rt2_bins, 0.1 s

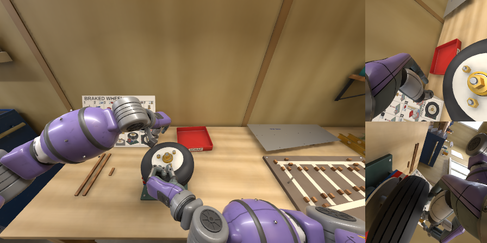R 417 63 990, 97 2 -24, -2 100 0, 5, tips 11 34 122, 17 64 126, 7 43 74, -10 40 66. L 555 95 1029, 33 23 -92, -75 65 -11, 9, tips 15 -30 125, 15 -64 125, 6 -44 74, -10 -40 66. Base. Head 0 34. Camera 164 1 1358, 83 0 -56, 0 -100 0

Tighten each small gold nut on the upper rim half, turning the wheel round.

0 128 128 128 128 128 128 220 129 128 129 128 128 128 128 128 128 128 128 128 128 128 128 128 128 128 231 128 128 128 128 128 128 128 128 128 128 128 128 128 128 128 128 128
